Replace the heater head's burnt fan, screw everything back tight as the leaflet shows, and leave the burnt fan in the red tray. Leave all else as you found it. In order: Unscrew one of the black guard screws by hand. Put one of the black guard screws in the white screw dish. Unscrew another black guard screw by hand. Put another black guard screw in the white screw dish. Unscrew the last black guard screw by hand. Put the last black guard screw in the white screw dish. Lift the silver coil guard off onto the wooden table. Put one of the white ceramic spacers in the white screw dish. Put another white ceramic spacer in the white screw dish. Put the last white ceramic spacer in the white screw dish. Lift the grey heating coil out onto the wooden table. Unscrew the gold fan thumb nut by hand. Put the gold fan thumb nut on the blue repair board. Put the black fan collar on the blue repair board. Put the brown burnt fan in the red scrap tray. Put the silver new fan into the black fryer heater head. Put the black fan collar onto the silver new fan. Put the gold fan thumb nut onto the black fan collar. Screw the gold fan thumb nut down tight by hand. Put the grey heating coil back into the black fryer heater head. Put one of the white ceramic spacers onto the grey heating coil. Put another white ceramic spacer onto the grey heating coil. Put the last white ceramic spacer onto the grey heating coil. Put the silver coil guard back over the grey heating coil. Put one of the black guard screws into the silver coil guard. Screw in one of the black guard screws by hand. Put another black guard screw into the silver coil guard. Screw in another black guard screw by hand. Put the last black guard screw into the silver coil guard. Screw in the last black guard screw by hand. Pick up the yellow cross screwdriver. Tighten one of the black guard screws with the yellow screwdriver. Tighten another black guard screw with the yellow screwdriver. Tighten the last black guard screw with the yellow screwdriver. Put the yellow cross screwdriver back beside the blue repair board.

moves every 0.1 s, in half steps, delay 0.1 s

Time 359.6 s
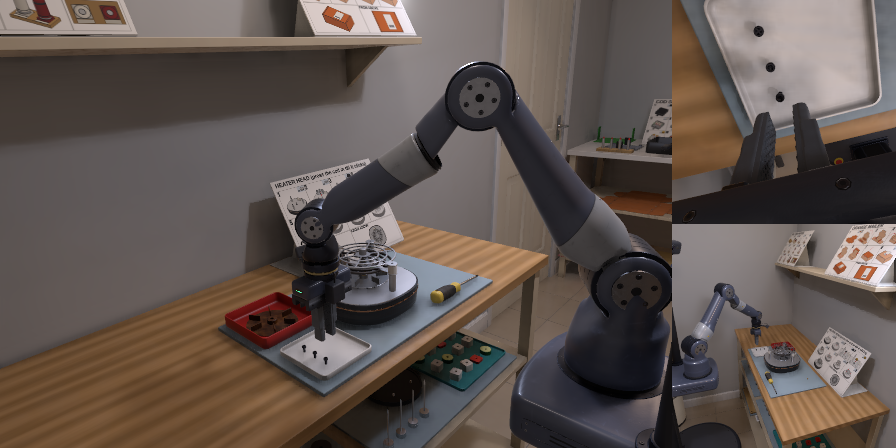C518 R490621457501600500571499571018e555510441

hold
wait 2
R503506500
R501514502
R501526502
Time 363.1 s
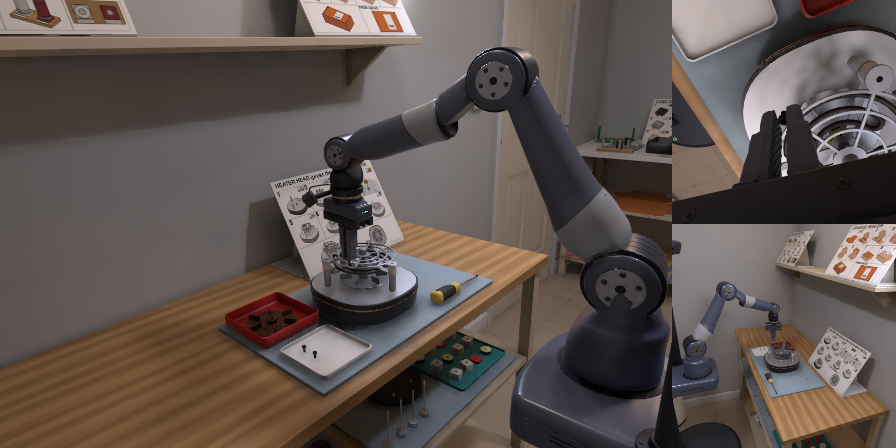C518 R504598501500600500430500572008e568505456

R534490599502414499500
R537494600502414499500
R536500598502414499500
R533504595500416500500
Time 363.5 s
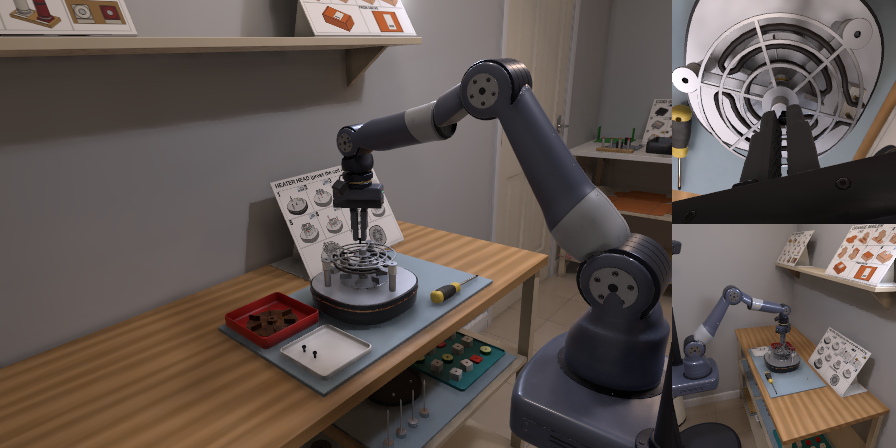C518 R511596524500600500401501515008e569509466

R529506583500428500500
R525508566503442500500
R518506547503458500500
R512502529500474500500
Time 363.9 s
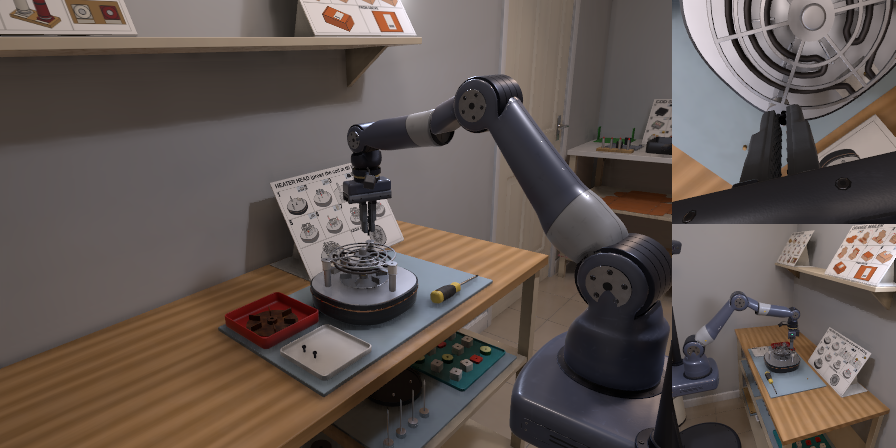C518 R517598541500600500406500465008e569516477

R508500514500486500500
hold
hold
hold
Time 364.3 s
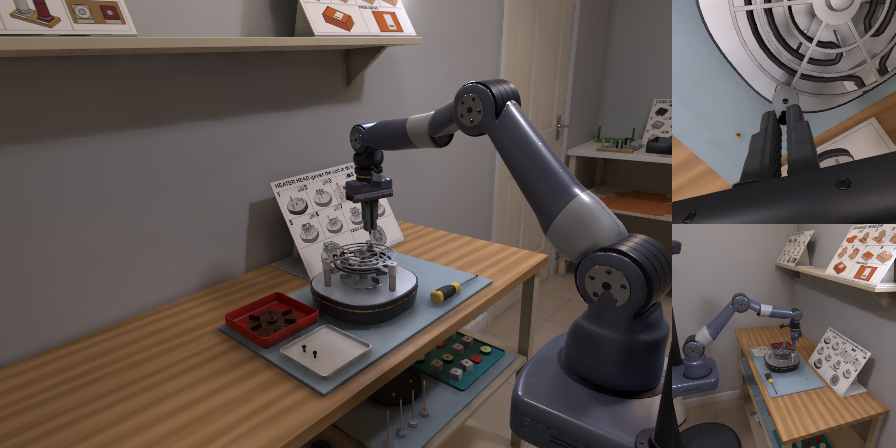C518 R518598544500600500410500457008e569518480

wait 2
R500498497
hold
R500498497
hold
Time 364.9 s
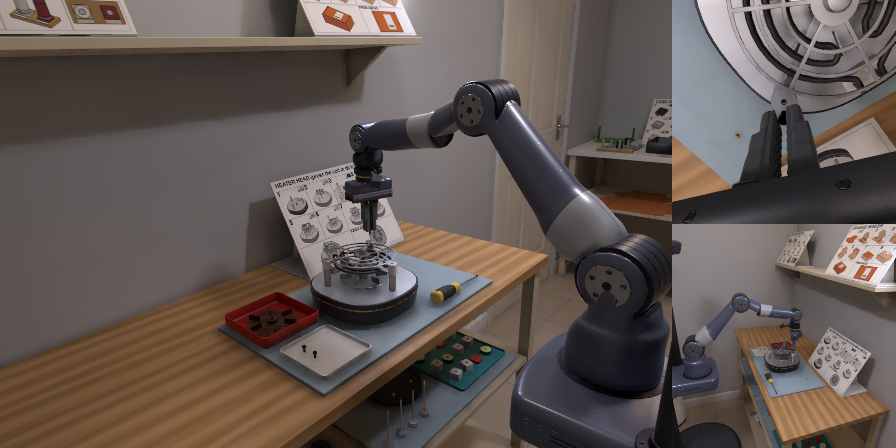C518 R518598543500600500410500457008e569518480

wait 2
R502502499
R503506498
R503508498
R502508499
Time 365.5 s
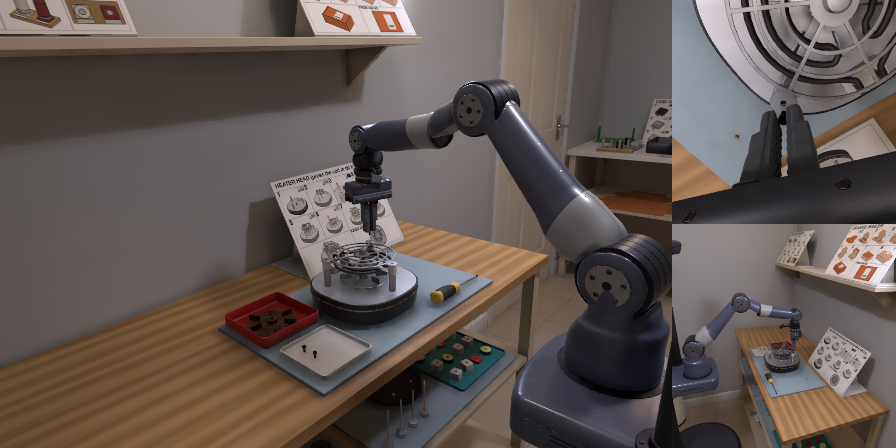C518 R518599543500600500410500457008e569518480

R502508499
R502508499
R502508499
R502510499
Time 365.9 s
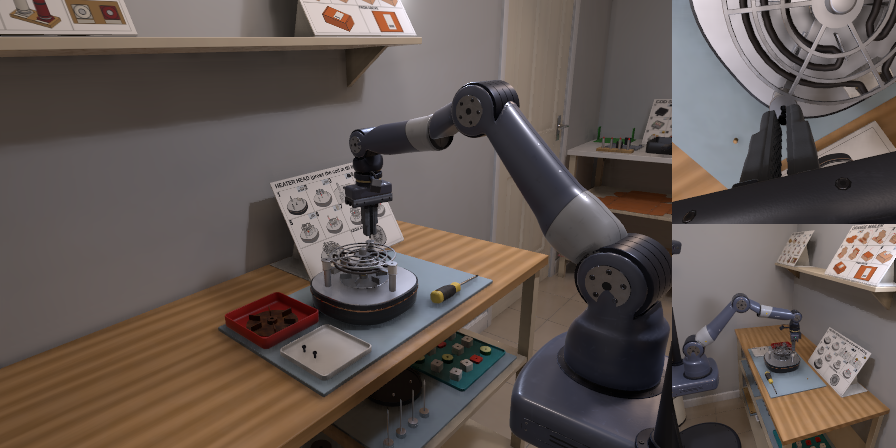C518 R518601543500600500410500457008e569519480

R502510499
R503508498
R503508498
R502508499
